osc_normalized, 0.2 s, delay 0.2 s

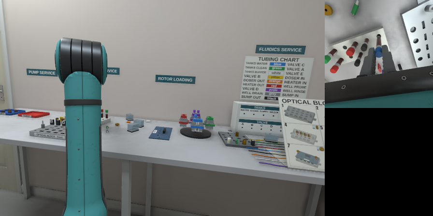R 686 160 133, 0 0 -100, -86 50 0, 14. Base. Camera -320 -126 312, 97 -15 -17, -14 -99 5

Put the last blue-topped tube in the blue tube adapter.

[-0.070, -0.272, 0.077, 0.000, -0.001, 0.021, 0.79, 0.000, 0.000, 0.000]
